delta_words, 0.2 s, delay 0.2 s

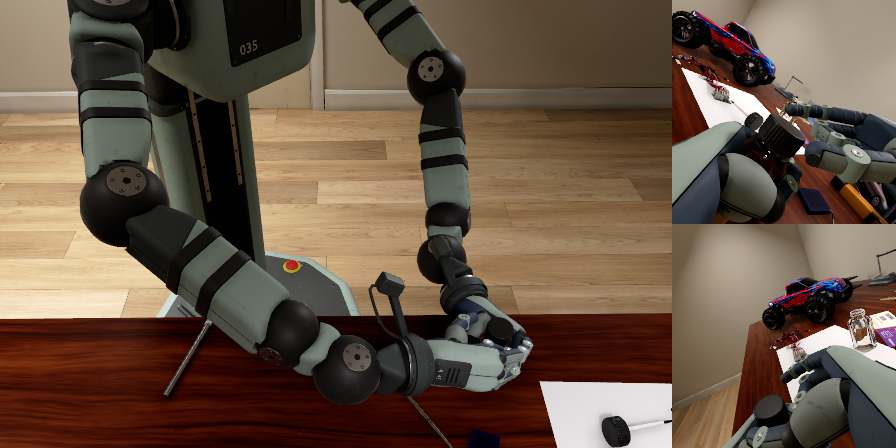R 186 565 468, 55 31 78, 82 -2 -57, 35, tips 12 7 104, 13 73 105, 5 37 58, -8 34 53. L 182 618 441, -33 10 -94, -94 0 33, 0, tips 14 -37 97, 17 -41 102, 4 -34 99, -10 -36 100. Camera 659, 0 65 76, 100 1 0

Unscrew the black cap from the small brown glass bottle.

R left 6 up 7 near 4 cw 7 close 1t500499500i500499500m500500504r500500501 L right 0 tipaway 0t505477487i498522486m501501499r501503499
